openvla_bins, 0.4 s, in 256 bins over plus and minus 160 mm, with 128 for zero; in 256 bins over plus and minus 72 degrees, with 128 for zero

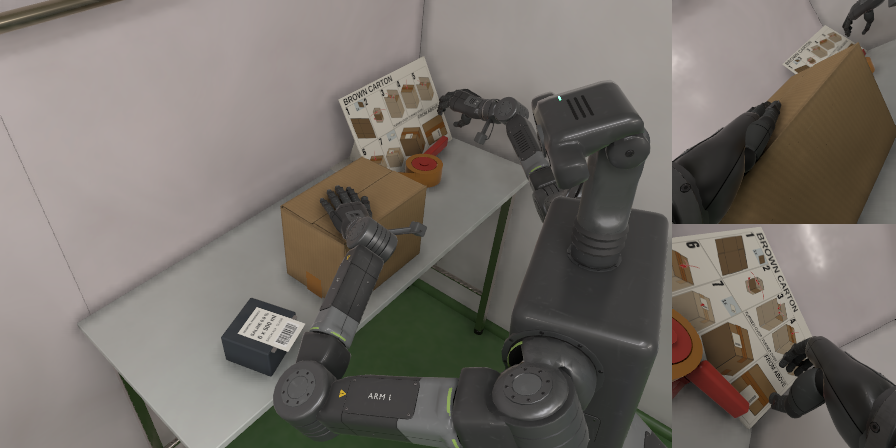R 337 -317 1632, -19 16 97, -76 -65 -4, 42, tips 15 18 124, 21 75 125, 4 75 125, -12 75 122, -28 77 109. L 38 24 1214, -9 44 89, 23 88 -41, 30, tips 49 -106 74, 26 -146 94, 4 -156 98, -18 -148 94, -40 -124 84. Base. Camera 1705, -2 -77 -64

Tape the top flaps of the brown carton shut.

113 164 128 89 120 129 111 128 128 128 128 128 128 128 128 128 128 128 128 128 128 128 128 128 128 128 128 128 40 129 128 128 128 129 129 128 128 129 128 130 130 128 128 128 128 128 128
